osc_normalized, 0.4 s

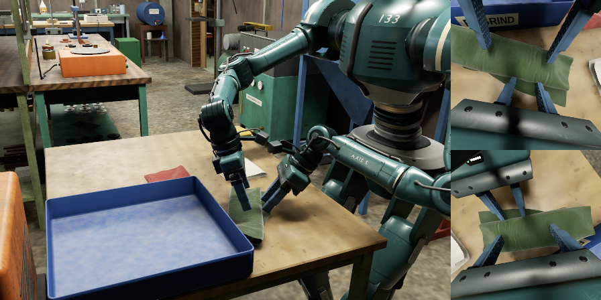R 446 3 56, -31 15 -94, 46 89 -1, 96. L 385 7 22, 51 -27 -82, -47 -88 0, 40. Base. Camera 891 757 518, -43 -83 -37, -89 45 2

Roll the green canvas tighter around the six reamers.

[0.000, 0.000, 0.000, 0.000, 0.000, 0.000, -0.74, 0.016, -0.007, -0.023, 0.000, 0.000, 0.000, 0.27, 0.000, 0.000, 0.000]
